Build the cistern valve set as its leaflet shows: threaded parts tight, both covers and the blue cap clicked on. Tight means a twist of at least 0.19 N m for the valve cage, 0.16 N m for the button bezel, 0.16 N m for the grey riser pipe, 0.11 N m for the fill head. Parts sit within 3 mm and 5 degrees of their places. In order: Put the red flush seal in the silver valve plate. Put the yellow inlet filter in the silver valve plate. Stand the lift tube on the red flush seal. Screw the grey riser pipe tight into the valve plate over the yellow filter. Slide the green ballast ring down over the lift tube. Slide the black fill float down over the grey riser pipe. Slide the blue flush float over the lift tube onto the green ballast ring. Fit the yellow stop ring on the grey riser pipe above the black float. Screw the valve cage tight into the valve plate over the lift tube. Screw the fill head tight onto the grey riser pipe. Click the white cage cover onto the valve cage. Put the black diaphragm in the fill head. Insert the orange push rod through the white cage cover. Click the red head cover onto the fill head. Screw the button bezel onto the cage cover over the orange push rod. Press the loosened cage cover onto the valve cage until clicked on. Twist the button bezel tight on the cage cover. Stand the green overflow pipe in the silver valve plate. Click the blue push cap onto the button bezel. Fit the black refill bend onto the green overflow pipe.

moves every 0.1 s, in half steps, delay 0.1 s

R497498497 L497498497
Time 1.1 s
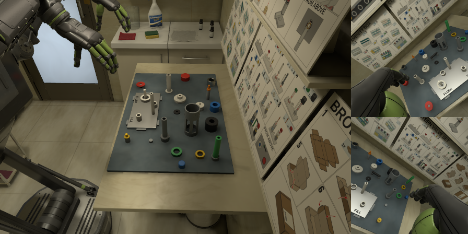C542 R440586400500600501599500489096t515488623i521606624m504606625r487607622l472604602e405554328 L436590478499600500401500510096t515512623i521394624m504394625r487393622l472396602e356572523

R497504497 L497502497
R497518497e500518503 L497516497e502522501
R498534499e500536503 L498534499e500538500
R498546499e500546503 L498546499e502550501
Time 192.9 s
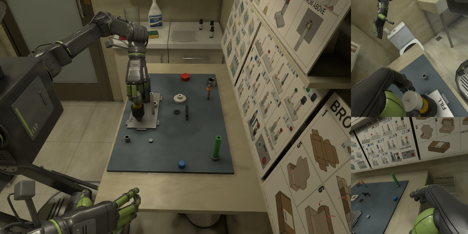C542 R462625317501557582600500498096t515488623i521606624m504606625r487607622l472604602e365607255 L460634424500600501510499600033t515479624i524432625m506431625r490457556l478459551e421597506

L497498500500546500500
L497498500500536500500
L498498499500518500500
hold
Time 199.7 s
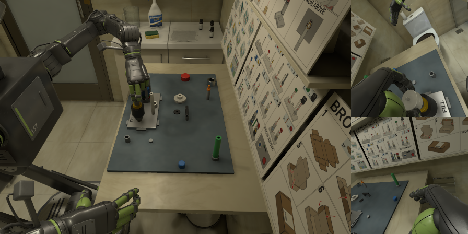C542 R462625317502557582600500498096t515488623i521606624m504606625r487607622l472604602e365607255 L461634425500600502481499598032t516477624i524431625m506430625r490458557l478459551e416596509

hold
hold
Lt496491498i499504499m500503499
L497498500500498500500t499497500i500501500m500501500
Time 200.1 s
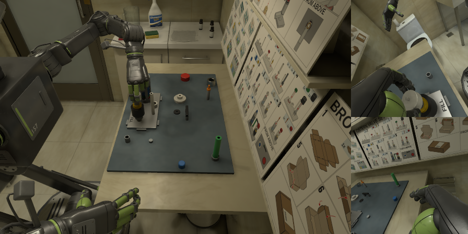C542 R462625317501557582600500498096t515488623i521606624m504606625r487607622l472604602e365607255 L461634425500600501485499599032t516478625i524431625m506430625r490457556l478458551e416596509

L497496500500500500500t500501500i500499500m500499500
L499494502t500503500i500497500m500497500
L499484502t500505500i500495500m500495500
L497472500500502500500t499508500i500490500m500491500r500502504l500501504e500486497
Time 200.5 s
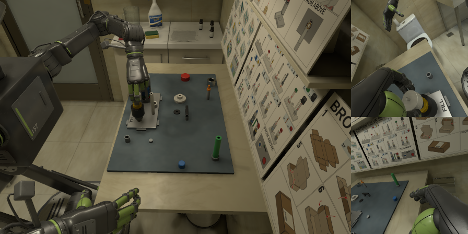C542 R462625317501557582600500498096t515488623i521606624m504606625r487607622l472604602e365607255 L461632425500600501485499599038t516481625i524428626m506427625r490457556l478458551e416595509

L497462500t499506500i500492500r500501504l500501503e499478494
L499454502t499503500i500495500m500496500r500502507l501502506
L499460502i500499500l500501503
L499472502r500500504
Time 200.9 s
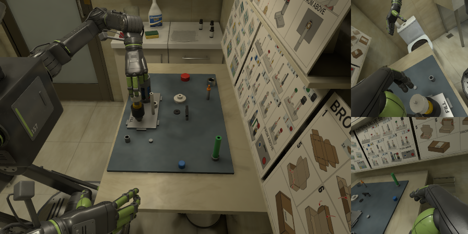C542 R462625317501557582600500498096t515488623i521606624m504606625r487607622l472604602e365607255 L460624424499600501486498599051t516486625i524420626m506420626r490460562l478460556e416591507

Lr500500502l500500502
L499496502r500500502
Lr500500502
Ll501500502
Lr500500501
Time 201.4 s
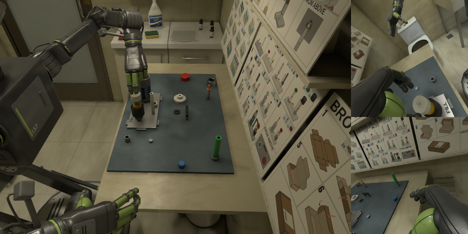C542 R462625317501557582600500498096t515488623i521606624m504606625r487607622l472604602e365607255 L461622425499600501486498599051t515486625i524420626m506420626r490460565l478460558e417591507

hold
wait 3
B501504500
B506515500
L501500506 B511530500
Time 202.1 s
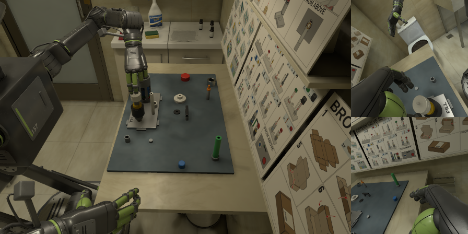C542 R462625318502557582600500498096t515488623i521606624m504606625r487607622l472604602e366607258 L461622425500600502486498599051t515486625i524420626m506420626r490460566l479461559e418591510

B516542500
B518548500
B518548500
B516541500
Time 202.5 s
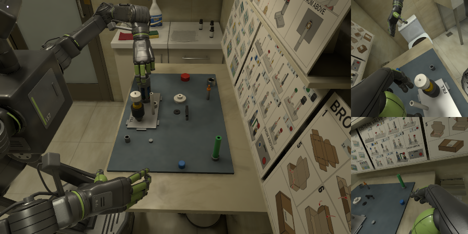C542 R469625338501558582600500498096t515488623i521606624m504606625r487607622l472604602e374607277 L468623445499600501486499599051t515486625i524420626m506420626r490460566l479461559e425591530

L496496489501500498500 B511529500
B505514500
hold
hold
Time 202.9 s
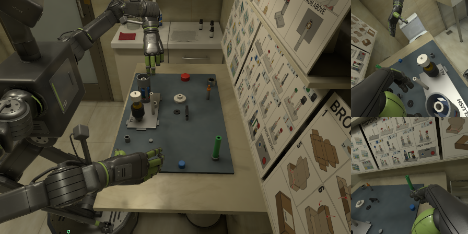C542 R474625349501558582600500498096t515488623i521606624m504606625r487607622l472604602e376607285 L473623456500600501485499599051t515486625i524420626m506420626r490460566l479461559e429590537

hold
hold
hold
hold
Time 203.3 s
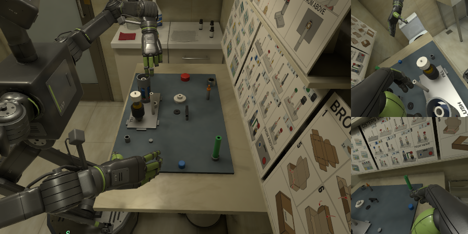C542 R473625346502557582600500498096t515488623i521606624m504606625r487607622l472604602e377607285 L472622454500600502486498599051t515486625i524420626m506420626r490460566l479461559e428591537

hold
hold
L510510503500502500500t500503500i500497500m500497500
L527524509500504500500t500513500i500487500m500487500
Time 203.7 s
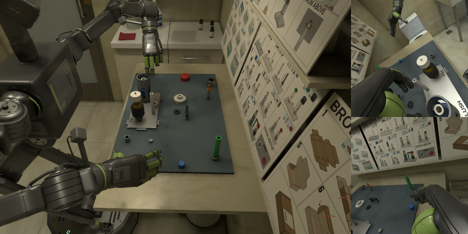C542 R473625347501557582600500498096t515488623i521606624m504606625r487607622l472604602e377607285 L473623454500600501486499599051t515486625i524420626m506420626r490460566l479461559e429591537

L544540512500506500500
L559552516500510500500
L566560520498510499500
L569562520498510499500
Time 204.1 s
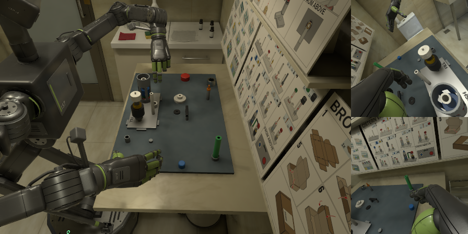C542 R473625347502557582600500498096t515488623i521606624m504606625r487607622l472604602e377607285 L483632457499600501492499600076t515499625i524408626m506408626r490460566l479461559e434597534

L569564520501512498500e538524472
L567562518501512498500e538522469
L557558515500510497500e534522471
L544552512500508497500
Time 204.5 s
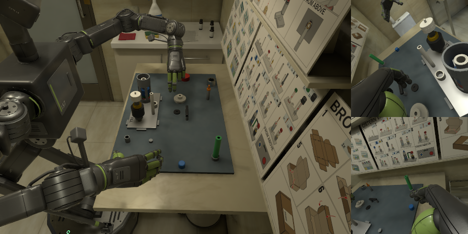C542 R474625347502557582600500498096t515488623i521606624m504606625r487607622l472604602e377607285 L498647461499600501500499600077t515499625i524407626m506408626r490460566l479461559e442602528

L525540510
L509526505500502500500
L500512503500502500500
hold
